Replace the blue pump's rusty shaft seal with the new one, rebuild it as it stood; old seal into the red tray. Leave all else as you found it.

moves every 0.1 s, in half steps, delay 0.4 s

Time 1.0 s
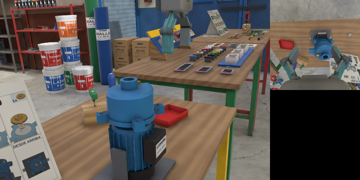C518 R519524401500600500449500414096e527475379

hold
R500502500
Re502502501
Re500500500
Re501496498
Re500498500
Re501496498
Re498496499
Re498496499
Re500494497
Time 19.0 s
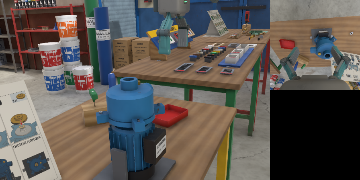C518 R516525407499600501446501416096e538476398

R419528603506524506494
R419530603506524506500
R419530603506522506495
R419530603506522506500
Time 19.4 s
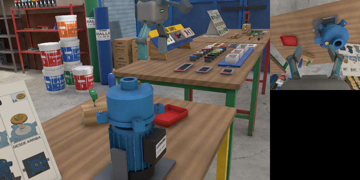C518 R502530424498600504435501424078e526479412

R419530603503524505494
R419530603504524507500
R419530603504524507494
R419530603506522506500
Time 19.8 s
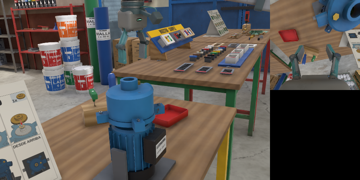C518 R489535442495600507425501433069e513484426

R419528603504522507495
R419530603504524507500
R419530603504524507494
R419530603504524507500
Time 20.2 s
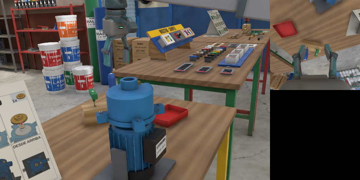C518 R475540459493599510417500444059e500488441

R420532601504522507496
R430546590504520507500
R443564573503516505500
R465582546502510503500
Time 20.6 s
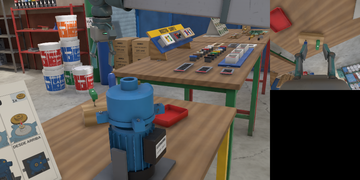C518 R461545477491599513410498457049e487492457

R483594522
R495588508
R500570500501500502500
R500542500
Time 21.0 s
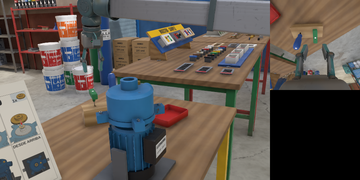C518 R451555490490598515406496466046e477501468

R502520499
hold
hold
hold
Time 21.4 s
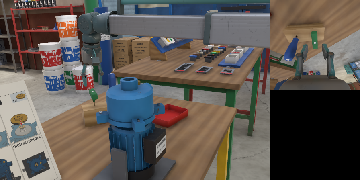C518 R450568491489598516406495467046e477513469

R504520507498498501500
R508540514494496501500
R507560517
R500568516
R497564511
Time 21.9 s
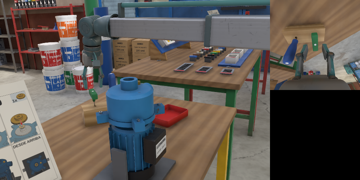C518 R450569491489598516406495466046e478514469

R496554509
R497532506
R499514503
hold
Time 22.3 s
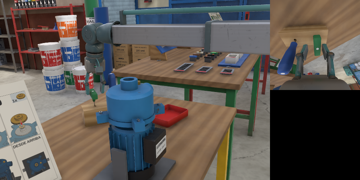C518 R451579493488598513407494465046e478524472

R500502500500500500475
hold
hold
hold
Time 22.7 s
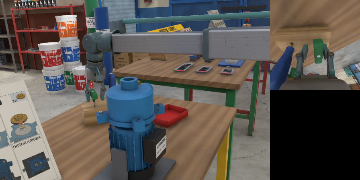C518 R450584494488598513407494465046e478527473

hold
hold
hold
hold
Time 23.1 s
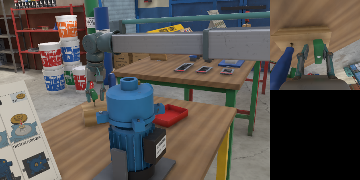C518 R450584494488598513407494465030e478527473

R502488499
R503478501
R504466500498500501500
R503464498
R502466496497500499500
R501468495
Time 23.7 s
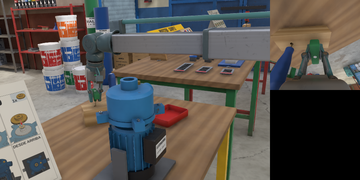C518 R450584494488598513407494465021e478526473

R502474492496498498500
R503480489495498499500
R505480488495500499500
R505482488495500499500
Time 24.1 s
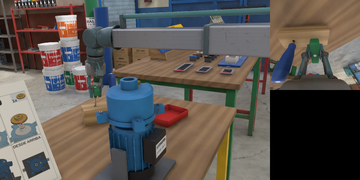C518 R451578494488599512407493465021e479521473

R504486491
R501492495497500499500
hold
hold
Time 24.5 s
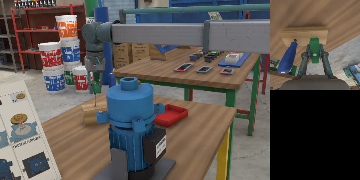C518 R452574492489599509407493465021e479518473

hold
R500500500500500500490
R500500500500500500490
R500500500500500500490
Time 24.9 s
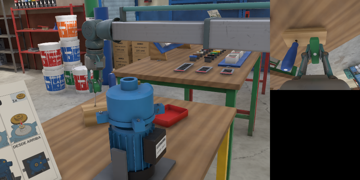C518 R452573491490599508407493465021e479517473

hold
hold
hold
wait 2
R503476498
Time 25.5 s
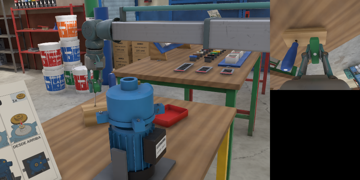C518 R452573491490599508407493465020e479517473

R506452494
R509424492
R512410488
R516404479499494498500
R521404464500488496500
R530414441500474493500
